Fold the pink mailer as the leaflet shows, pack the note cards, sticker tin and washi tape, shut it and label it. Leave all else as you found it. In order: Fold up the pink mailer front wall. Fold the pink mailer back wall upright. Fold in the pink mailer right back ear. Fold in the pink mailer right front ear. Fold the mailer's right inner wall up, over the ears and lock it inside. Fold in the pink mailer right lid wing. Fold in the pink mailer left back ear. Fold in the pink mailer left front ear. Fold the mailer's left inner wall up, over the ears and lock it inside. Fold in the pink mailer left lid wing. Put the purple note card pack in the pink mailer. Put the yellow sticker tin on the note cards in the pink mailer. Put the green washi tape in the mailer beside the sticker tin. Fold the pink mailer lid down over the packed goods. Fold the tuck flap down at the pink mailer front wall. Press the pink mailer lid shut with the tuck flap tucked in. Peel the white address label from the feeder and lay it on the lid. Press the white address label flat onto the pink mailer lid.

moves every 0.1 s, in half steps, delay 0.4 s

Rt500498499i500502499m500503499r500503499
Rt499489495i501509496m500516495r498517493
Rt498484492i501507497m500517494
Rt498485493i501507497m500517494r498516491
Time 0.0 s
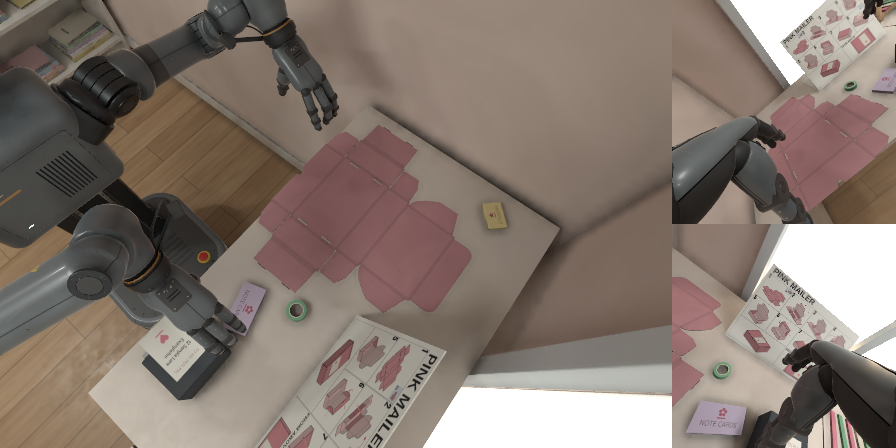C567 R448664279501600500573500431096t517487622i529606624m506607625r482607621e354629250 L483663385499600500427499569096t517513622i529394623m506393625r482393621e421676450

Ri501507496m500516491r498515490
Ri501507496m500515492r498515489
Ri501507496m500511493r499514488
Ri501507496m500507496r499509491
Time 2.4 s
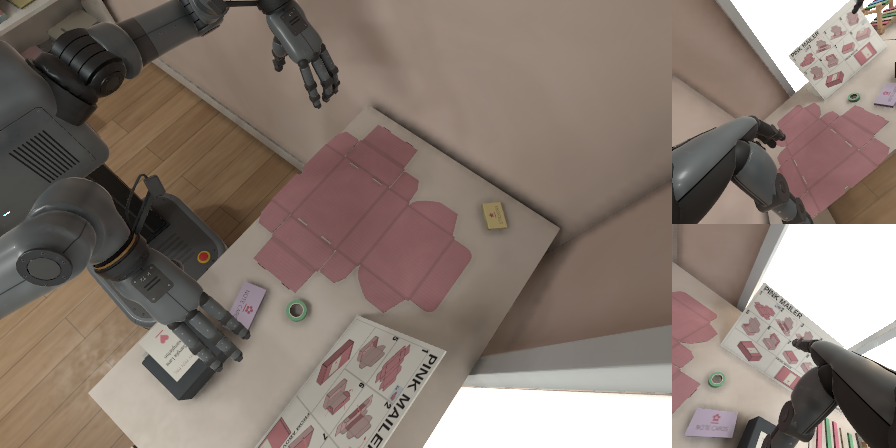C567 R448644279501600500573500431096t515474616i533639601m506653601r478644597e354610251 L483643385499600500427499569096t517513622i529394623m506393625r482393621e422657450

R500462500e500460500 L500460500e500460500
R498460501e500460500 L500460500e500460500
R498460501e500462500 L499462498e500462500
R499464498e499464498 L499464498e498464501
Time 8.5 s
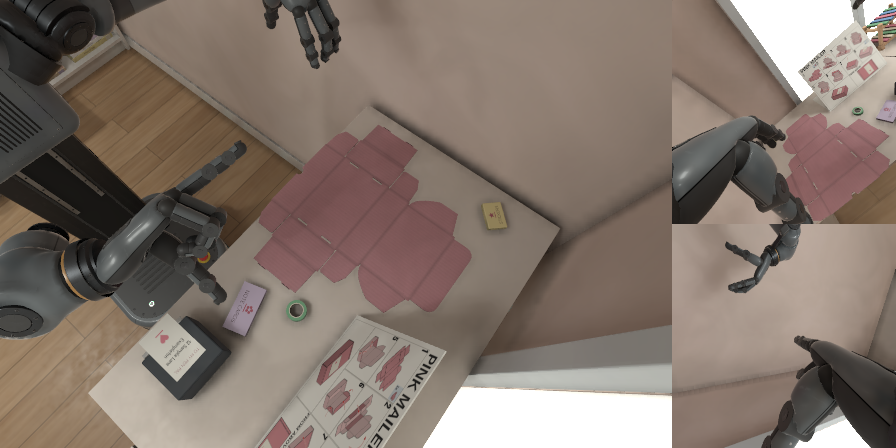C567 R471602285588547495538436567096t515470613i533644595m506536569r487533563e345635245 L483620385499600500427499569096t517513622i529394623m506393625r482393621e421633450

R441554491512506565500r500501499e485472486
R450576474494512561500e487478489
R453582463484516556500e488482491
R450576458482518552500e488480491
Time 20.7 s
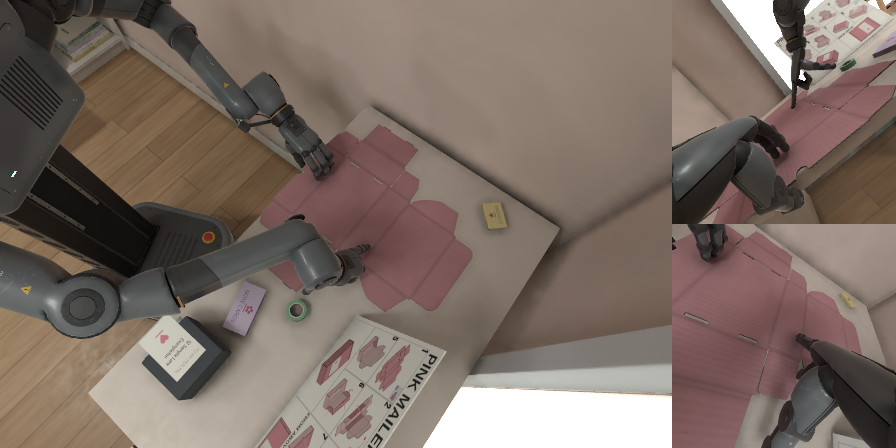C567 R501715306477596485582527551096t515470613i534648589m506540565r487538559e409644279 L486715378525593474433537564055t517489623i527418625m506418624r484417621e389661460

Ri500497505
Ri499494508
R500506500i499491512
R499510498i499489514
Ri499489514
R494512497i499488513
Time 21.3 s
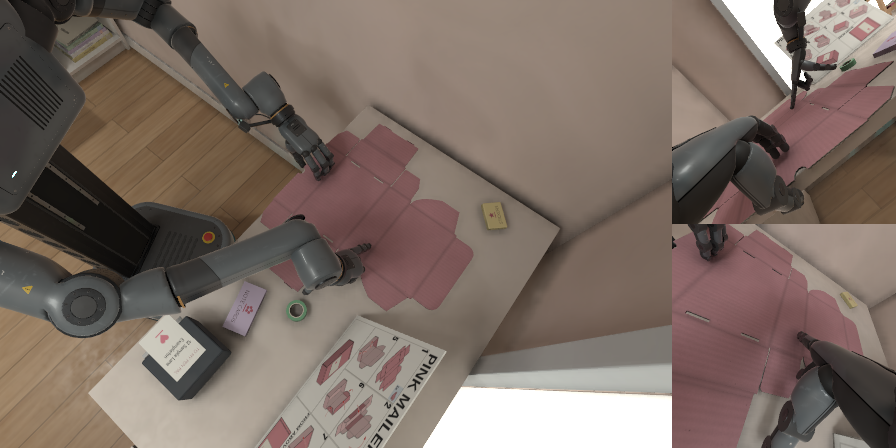C567 R501716306477596485582528551096t515470613i534650587m506540565r487538559e409644279 L486715378525593474433537564055t517489623i527418625m506418624r484417621e389661460

R494514497i498488513
Ri498488513
L502500499
hold
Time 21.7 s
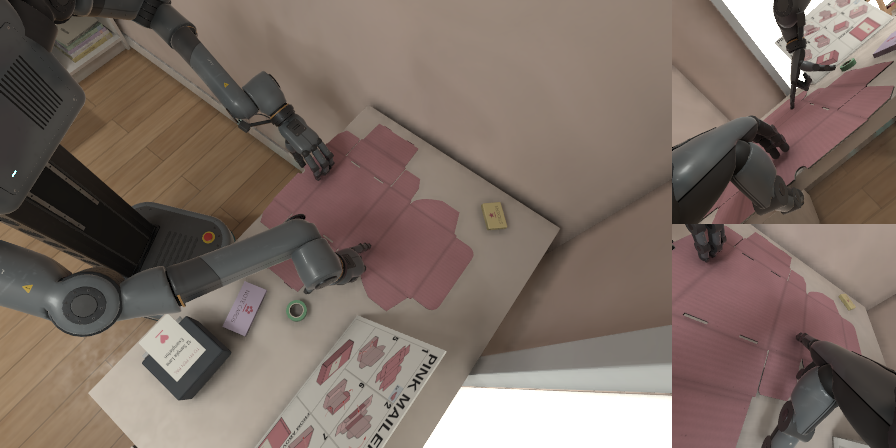C567 R502715307479597486582526551096t515470613i534647591m506540565r487538559e409644279 L486715378526593474433537564055t517489623i527418625m506418624r484417621e389661460

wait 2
L503500498
R492516495 L507500496
L508502493
L508502493
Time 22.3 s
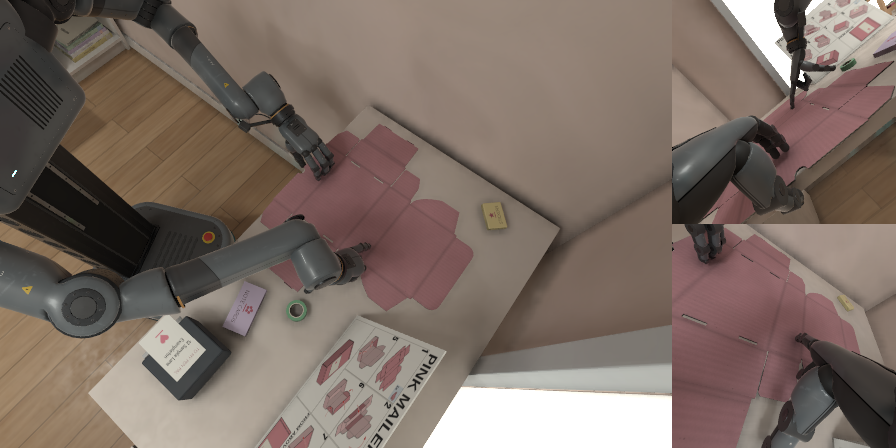C567 R502716307479597486582525551096t515470613i534646592m506540565r487538559e409644279 L486715378525593474433537564055t517489623i527418625m506418624r484417621e389661460

L508502493
L508500493
L508500493t500499500
Ri499490512 L502502499
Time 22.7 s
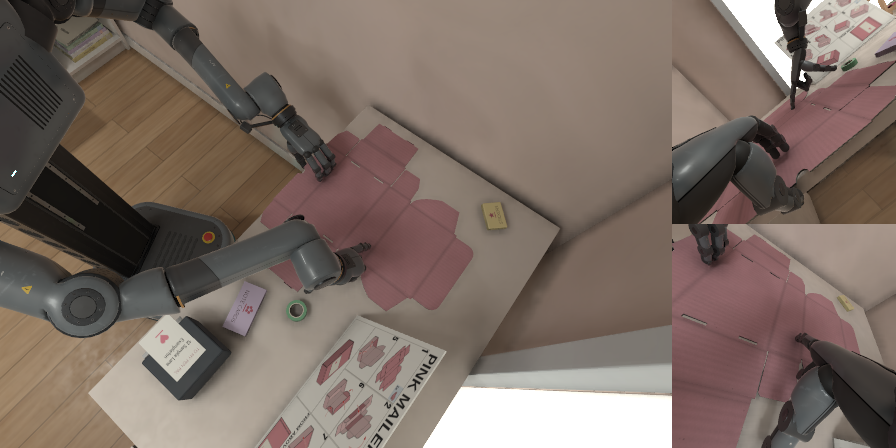C567 R502716307480597486582525551096t515470613i534646592m506540565r487538559e409645279 L487715377525593474433537564055t517489623i527418625m506418624r484417621e390661459

L499502503
Ri499488513 L501500502t500496500
hold
Lt499497500
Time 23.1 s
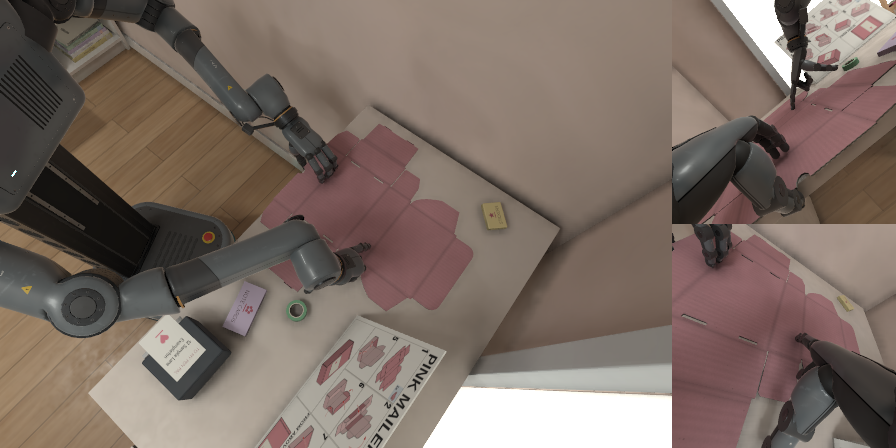C567 R502716307480597486582524551096t515470613i534646592m506540565r487538559e409645279 L488716376525593474433537564057t517491623i527418625m506418624r484417621e391662459

R491516493i498488513
hold
L503494498
L505486497
L507478496
L507472496t500496500
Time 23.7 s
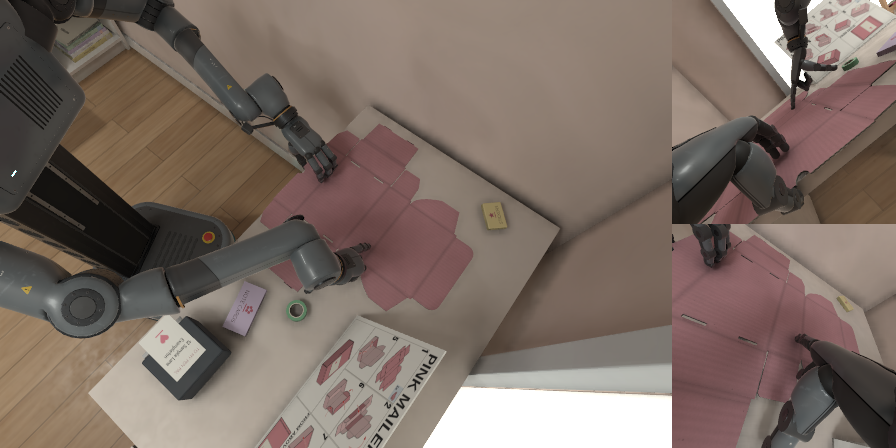C567 R503716307480597487582524551096t515470613i534645593m506540565r487538559e409645279 L488715376525593474433537564055t517489623i527418625m506418624r484417621e391662459

L509464495
L510460494
L514454492
L516450488t500495500
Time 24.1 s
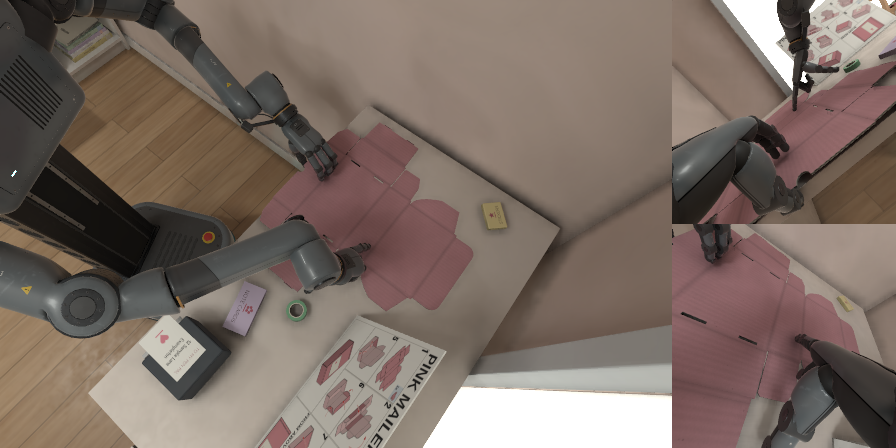C567 R503716307480597487582524551096t515470613i534645593m506540565r487538559e409645279 L488712376526593474433537564056t517491623i527418625m506418624r484417621e392660460

L521448485
L525446483
L532446479
L538450473t500495500
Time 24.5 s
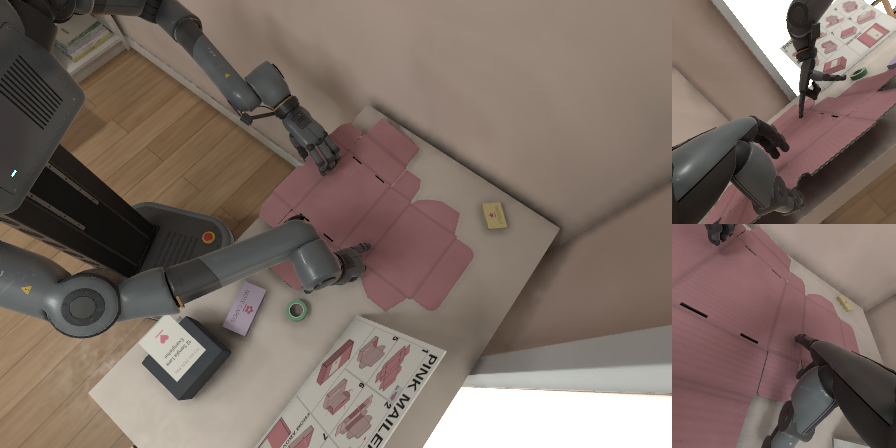C567 R503715307480597487583524551096t515470613i534645593m506540565r487538559e409645278 L490703375526593474433537564056t517490623i527418625m506418624r484417621e395657461

L541454467t500495501
L543460463
L548466463
L548468463499498498500t501497500
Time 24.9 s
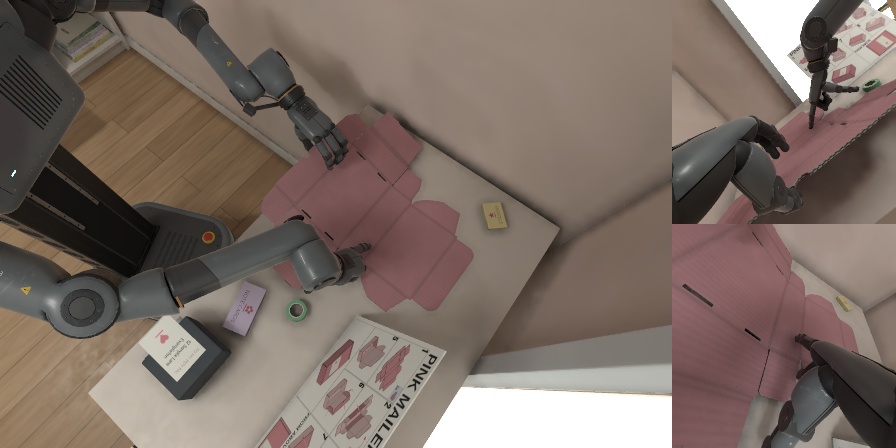C567 R503715307480597487583524551096t515470613i534645593m506540565r487538559e409645278 L495691372526593474433536564056t516490623i527418625m506418624r484417621e402654460

L531480475
L513494490500500500500t501499499
hold
Lt500501500
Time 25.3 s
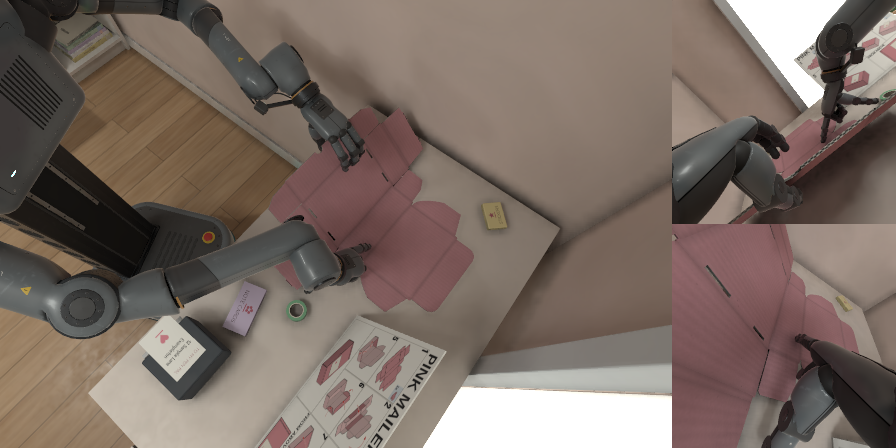C567 R503715307480597487583524551096t515470613i534646593m506540565r487538559e409645278 L505682364526593474433537564052t517487624i527418625m506418624r484417621e413653453

hold
Lt499502500
L502502496
hold
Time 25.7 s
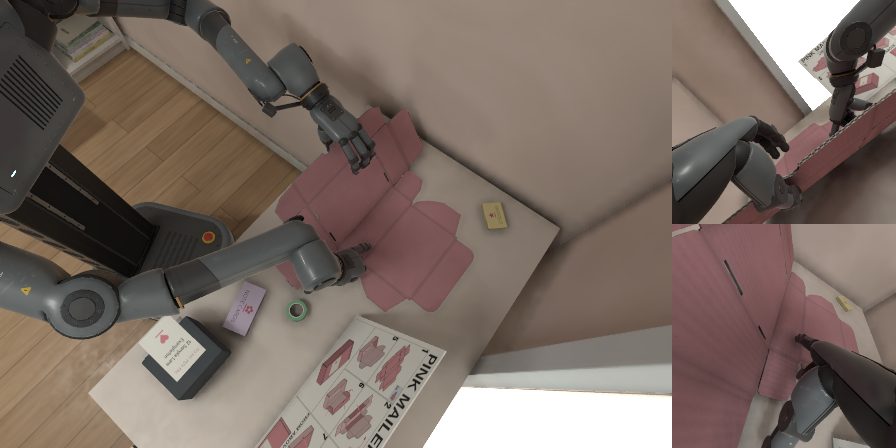C567 R503715307480597487583524551096t515470613i534646593m506540565r487538559e409645278 L507680362526593474433537564052t518486623i527418625m506418624r484417621e414653452

L503502498
hold
hold
L502500499i500502500m500501500r500502500
L501498497i500505500m500505500r500505500
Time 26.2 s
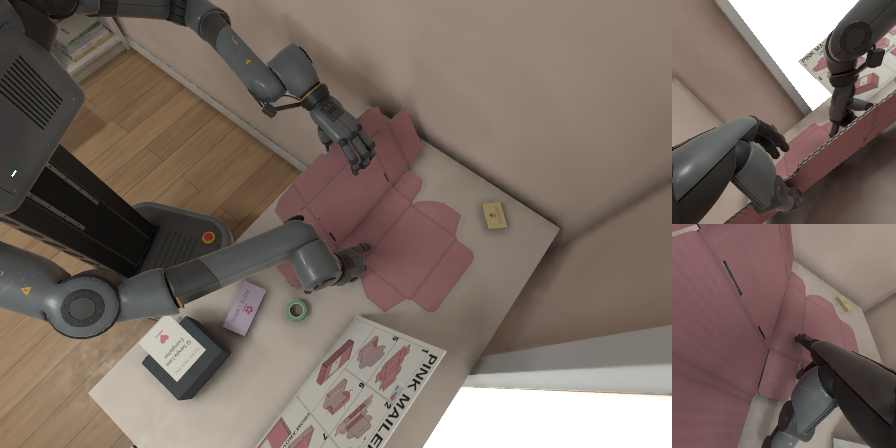C567 R503715307480597487583524551096t515470613i534646593m506540565r487538559e409645278 L507680362526593474433537564055t517489623i527418625m506418624r484417621e414653452

L501498497
L501496497501502502500i500505500m500505500r500505500
L501496497i500505500m500505500r500505500
L502496499i500505500m500505500r500505500
L502496499i500505500m500505500r500505500
L501496497i500505500m500505500r500505500
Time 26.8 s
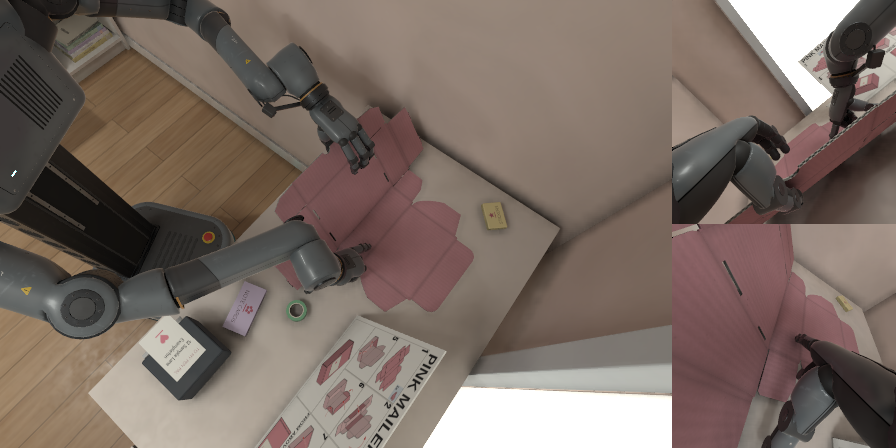C567 R503715307480597487583524551096t515470613i534645593m506540565r487538559e409645278 L507680362526593474433537564050t516489623i526422625m506422624r485422621e414653452

L501496497500502500500i500505500m500505500r500505500
L501496497i500505500m500505500r500505500
L501496497i500505500m500505500r500505500
L502496496501500502500i500505500m500505500r500505500
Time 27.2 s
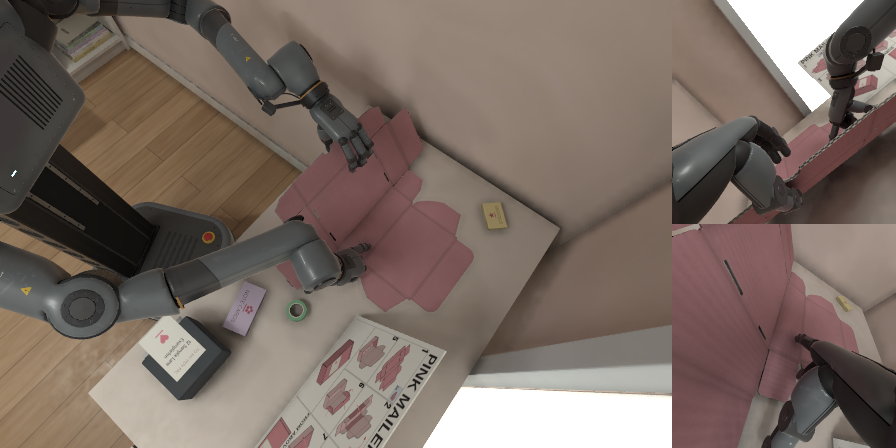C567 R503715307480597487583524551096t515470613i534645593m506540565r487538559e409645278 L507678362526593474433537565044t516489623i526429625m506428624r485428621e415652452

L504496495503500505500i500505500m500505500r500505500
L508496493504500507500i500505500m500505500r500505500
L509496492505500504500i500505500m500505500r500505500
L509496492505500504500i499505500m500505500r500506500
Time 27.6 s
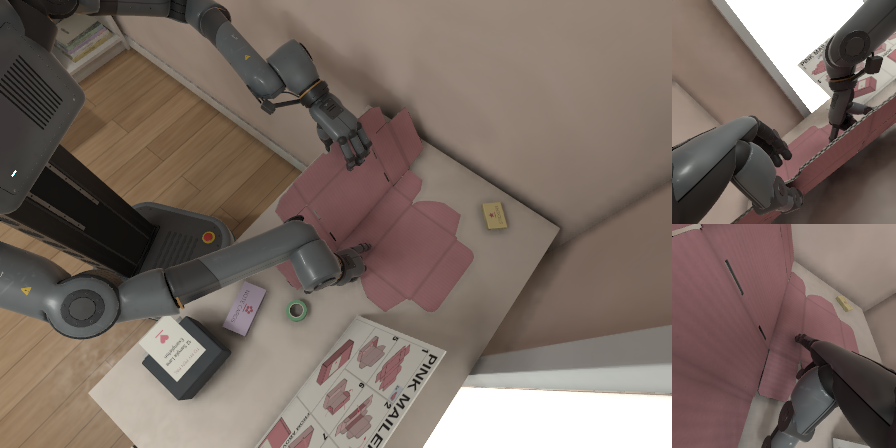C567 R503715307480597487583524551096t515470613i534645593m506540565r487538559e409645278 L507677361526593473434537565038t516489623i525435625m506435624r486434621e415652453

L510496494506500506500i499505500m500505500r500506500
L511496491506500506500i499506500m500505500r501506500
L511496491506500506500i499506500m500505500r500505500
L509496492505500504500t501491500i500502499m500500499r500505500
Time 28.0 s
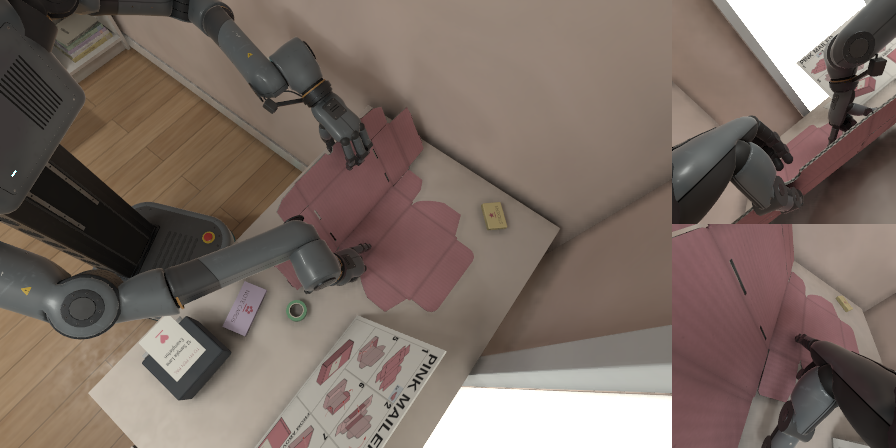C567 R503715307480597487583524551096t515470613i534645593m506540565r487538559e409645278 L508676360522595476433533566032t516489623i525441625m506441625r486441621e418650451

L506498494502500503500t501481498i500506497m500501498
Lt502471495i499510494m500504497
L502502499t503469491i499513493m500506497
Lt503478493i499509495
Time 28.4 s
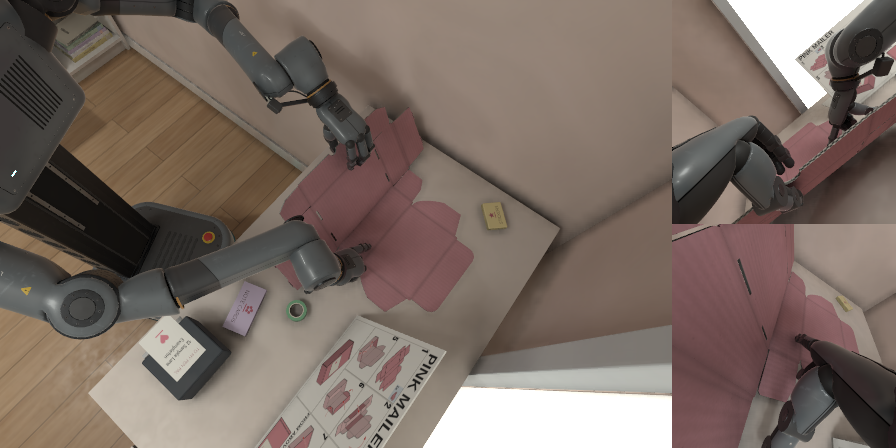C567 R503715307480597487583524551096t515470613i534645593m506540565r487538559e409645278 L509675359519596480431527567025t517489623i524447625m506447625r487448621e422648449

Lt502479493i499514495m500508498r500502500
L497506502i499515494
L487514510t503478492i499517492m500507499
L480522517503500501500t503475491i499516492m500507499
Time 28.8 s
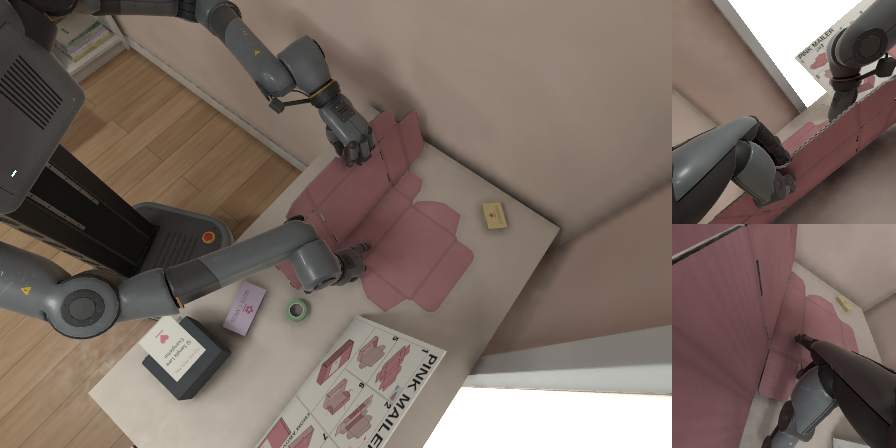C567 R503715307480597487583524551096t515470613i534645593m506540565r487538559e409645278 L510675359518596480431526567000t517468621i523454621m506451621r487450621e422648448

L474530522504500502500t503473490
L473538525505500504500m500505498
L473544525506500506500
L472550523507500508500
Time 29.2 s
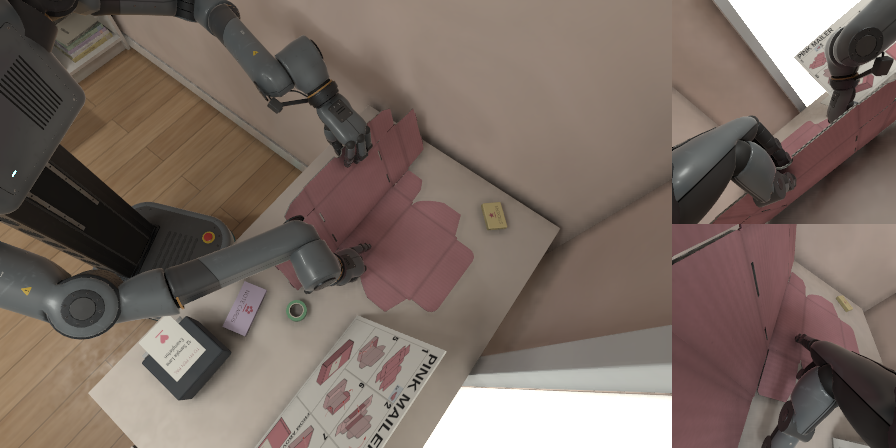C567 R503715307480597487583524551096t515470613i534645593m506540565r487538559e409645278 L508677360518596480431526567000t517470622i523455622m506455622r487452621e420648451

L474558522508500509500
L481548516
L492526507
hold
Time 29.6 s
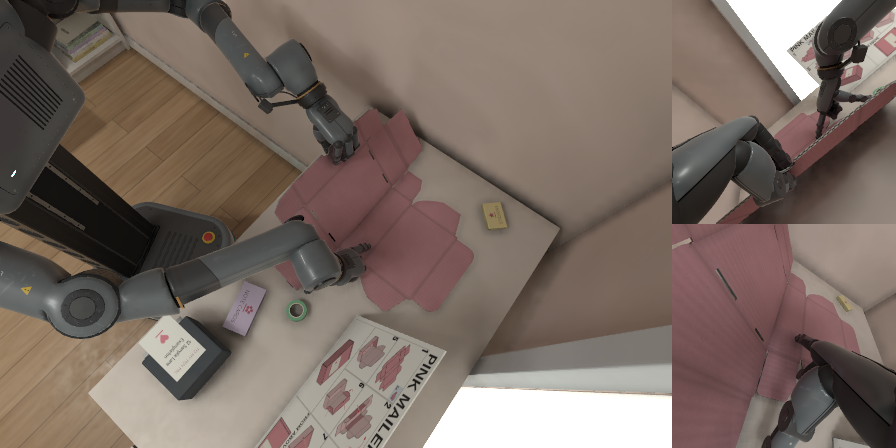C567 R502716307480597487583524551096t515470613i534645593m506540565r487538559e409645279 L501685366515597483430523568000t517470623i523456623m506456623r487452621e414650455

hold
Lt504472489m500506496
R490500494
R484474493494500510500
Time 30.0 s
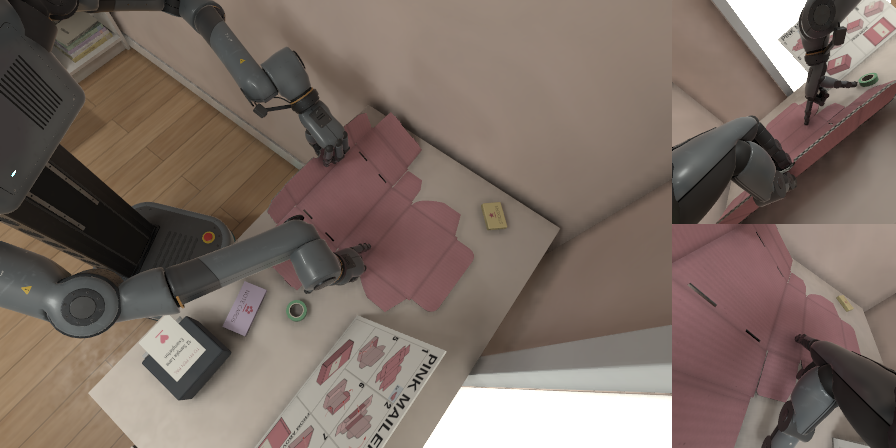C567 R503715307480597487583524551096t515470613i534645593m506540565r487538559e409645279 L497692369513598485430519568000t517470623i523456623m506456623r487452621e411650457

R478458483 L498510501505500504500
R474452471497498506500i500497502 L491522508506500506500
R468458461i501506494 L482534513507500508500
R464466454501498502500i501508492 L475542517510500508500
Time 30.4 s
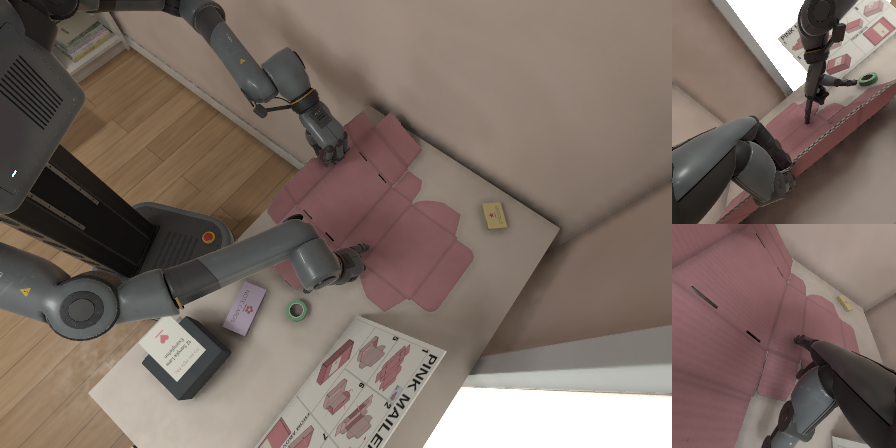C567 R501713306478596486582526551096t515470613i533638602m506540565r487538559e408644276 L497692369512598486430519568000t517470623i523456623m506456622r487452621e411650457

R467478452i501506493 L478540518511500510500
R473490451i500503496 L483536515511500510500
R478500455500498500500 L489532509511500510500
R485504458502500499500 L492530507511500510500
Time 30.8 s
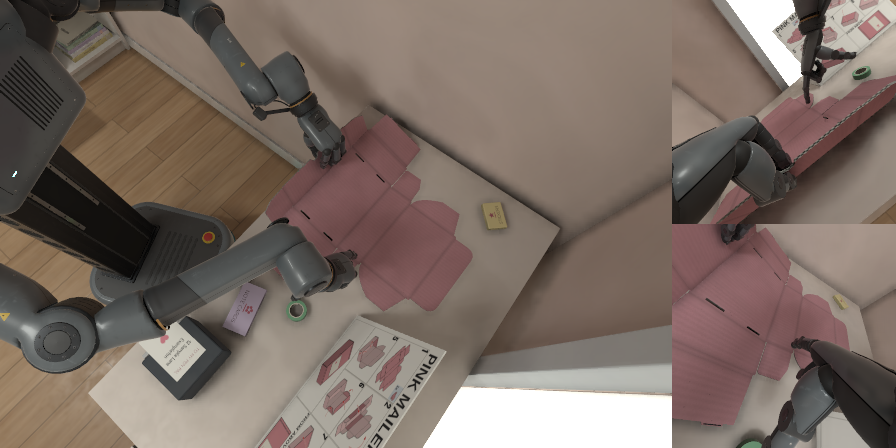C567 R494704298476596484581528551096t515470613i533640600m506540565r487538559e403643264 L494699371508599490429513569000t517470623i523456623m506456623r487452621e410651458

R486508457502500499500 L494526506511500510500
R485508458 L493524504508500509500
R489506469e484494481 L495520503507500508500
R496502486
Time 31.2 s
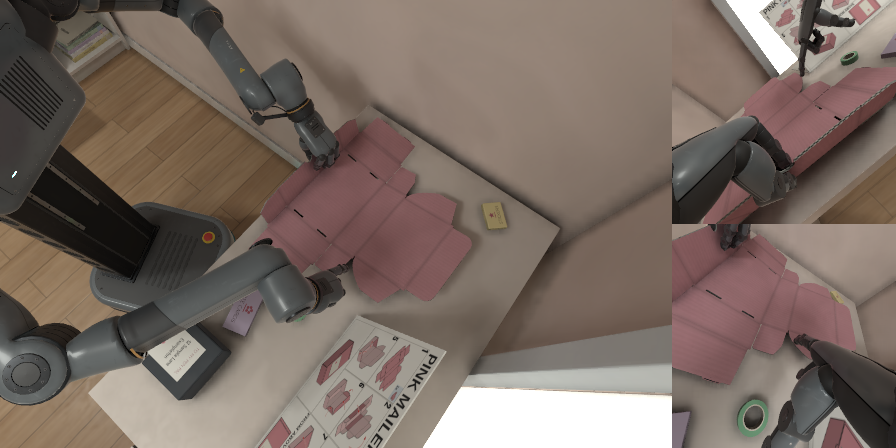C567 R489703288477596485581528552096t515470613i533642596m506540565r487538559e396643256 L491706374501600496428504569000t517470623i523456623m506456623r487452621e410651457

hold
R501502502500500500500
R501500502
R501504502499508498500
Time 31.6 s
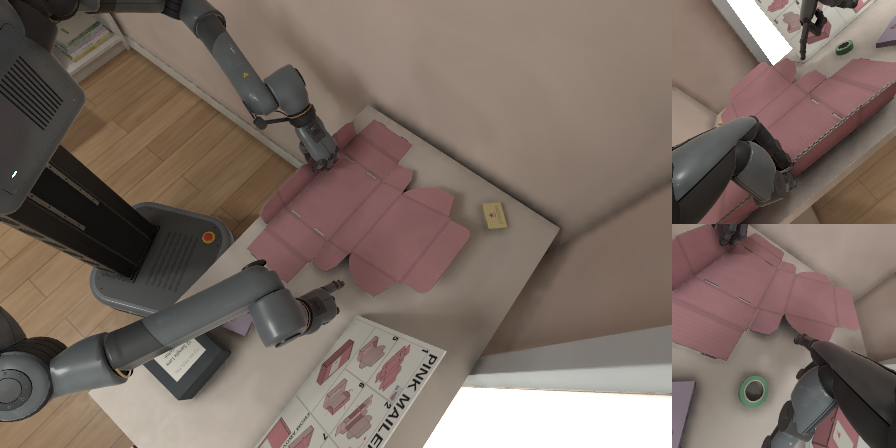C567 R487704282478596485581527553096t515470613i533642596m506540565r487538559e393643252 L490709375497600500428498569000t517470623i523456623m506456623r487452621e411651456

R504512502495522496500 L499508503t504473490m500507496
R504518507492530495500
R505520509492532495500 L499510503
R505520509492532495500
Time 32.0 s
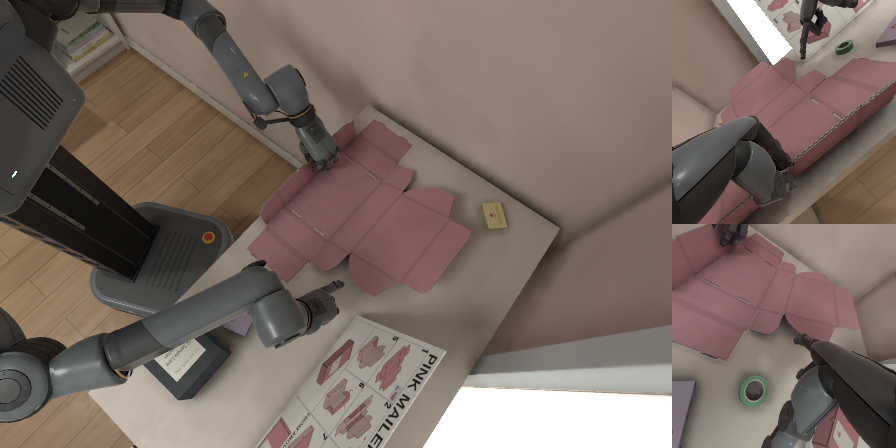C567 R487704282478596486582526550096t515470613i533642596m506540565r487538559e393643252 L490709375497600500428498569000t517470623i523456623m506456623r487452621e411651456

R505520509492532495500
R511520510495526496500
R517518513496518498500
R522512517
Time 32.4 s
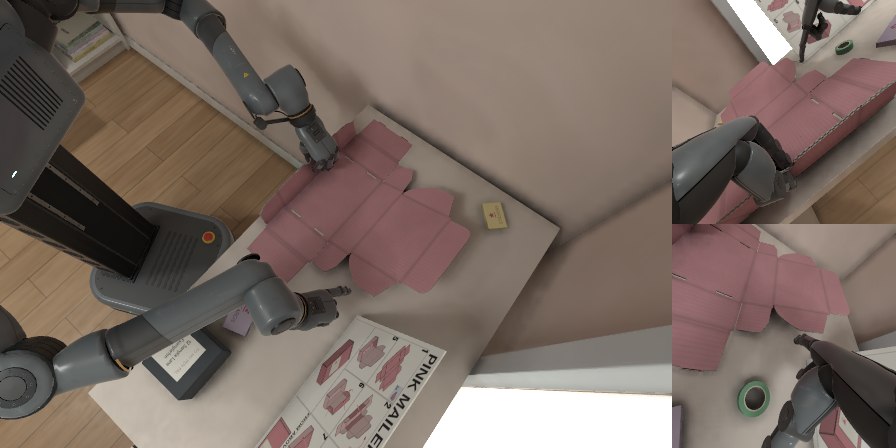C567 R488708283478596486593525528096t515470613i533642596m506540565r487538559e392647254 L490709375497600500428498569000t517470623i523456623m506456622r487452621e411652456

R525506518
R519494517502494499500
R506472510504484500500
R497460506504478500500
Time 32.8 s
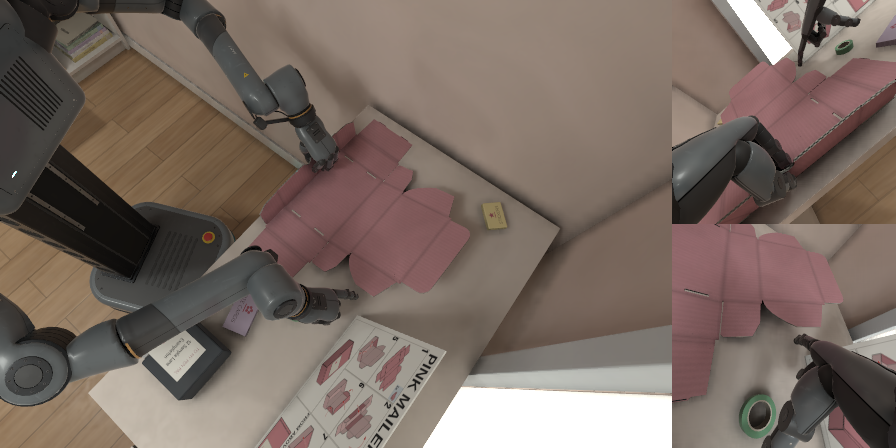C567 R491712286478596486596524513096t515470613i533642596m506540565r487538559e395649258 L490709375497600500428498569000t517470623i523456623m506456622r487452621e411652456

R494456510505474501500 L498510501
R495458515507470500500i500500501
R492458518507468500500i500499502
R493468516504474500500i500500501
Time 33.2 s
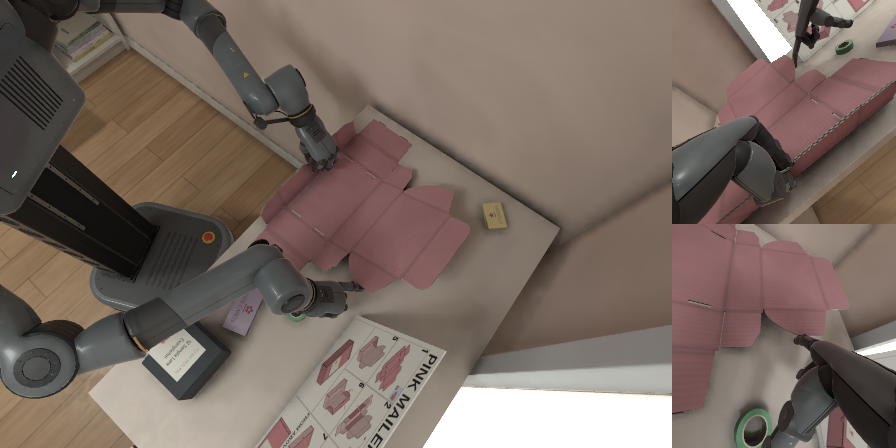C567 R493707288479597486594524523096t515470613i533642597m506540565r487538559e396647258 L490709375497600500428498569000t517470623i523456623m506456622r487452621e411652456

R498486508503486501500i500502498
Ri501505494 Lm500508495
Ri501505494
R502500503i501505494
